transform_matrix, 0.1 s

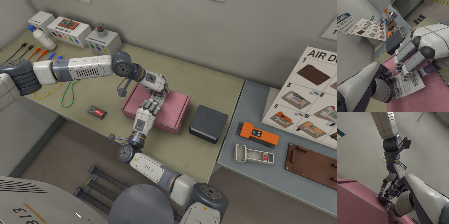R 505 59 108, 89 5 -46, 46 3 89, 23, tips 15 25 124, 21 63 125, 4 64 125, -13 64 122, -28 66 109. L 572 62 96, 14 3 -99, -24 97 -1, 17, tips 15 -30 125, 21 -62 125, 4 -63 125, -13 -64 122, -27 -66 109. Base. Camera 229 -204 734, 39 26 -88, 43 -90 -7
right matrix: -0.055 0.462 0.885 0.505 0.998 0.026 0.049 0.059 0.000 0.886 -0.463 0.108; gripper: 0.023; thumb: 0.015 0.025 0.124; index: 0.021 0.063 0.125; middle: 0.004 0.064 0.125; ring: -0.013 0.064 0.122; little: -0.028 0.066 0.109
left matrix: -0.961 -0.239 0.140 0.572 -0.238 0.971 0.028 0.062 -0.142 -0.006 -0.990 0.096; gripper: 0.017; thumb: 0.015 -0.030 0.125; index: 0.021 -0.062 0.125; middle: 0.004 -0.063 0.125; ring: -0.013 -0.064 0.122; little: -0.027 -0.066 0.109
base: 0.000 0.000 0.000

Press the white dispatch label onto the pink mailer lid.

right matrix: -0.055 0.463 0.885 0.505 0.999 0.026 0.048 0.059 0.000 0.886 -0.464 0.108; thumb: 0.015 0.026 0.124; ring: -0.013 0.063 0.122
left matrix: -0.961 -0.239 0.137 0.571 -0.237 0.971 0.033 0.063 -0.141 -0.001 -0.990 0.101; gripper: 0.018; thumb: 0.015 -0.030 0.124; index: 0.021 -0.064 0.126
